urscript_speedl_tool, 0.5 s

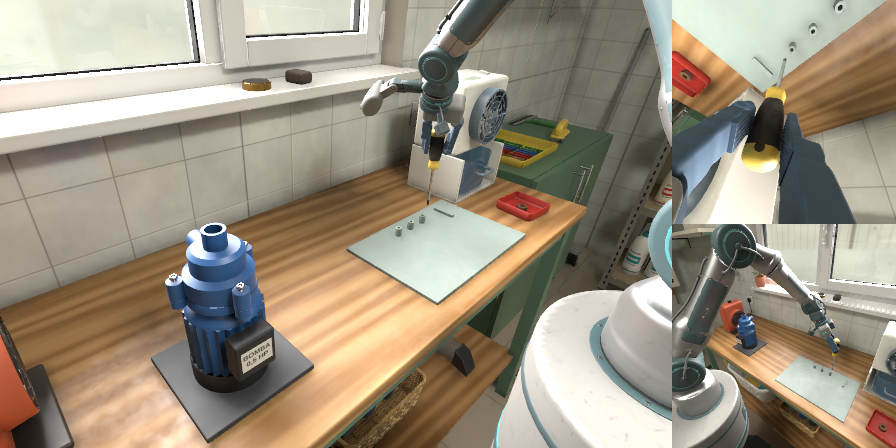R 235 318 935, 12 87 48, -97 -1 25, 33. Base. Camera 539, 2 50 86, 100 -3 0

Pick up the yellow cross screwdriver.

speedl(in_tool([0.009, -0.001, 0.013, 0.00, 0.00, 0.01]), a=5)
rq_move(255)
set_base([0.000, 0.000, 0.000])
